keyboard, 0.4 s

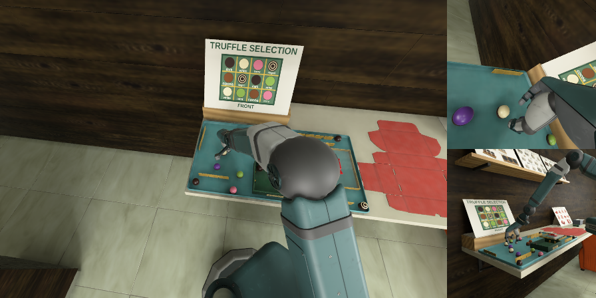R 10 725 466, 12 99 5, -44 1 90, 22, tips 15 21 125, 15 73 126, 6 43 74. Base. Head 55 58. Camera 797, 0 85 53, 100 0 0

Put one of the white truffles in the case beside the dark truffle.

> a9 f3 w5 x1
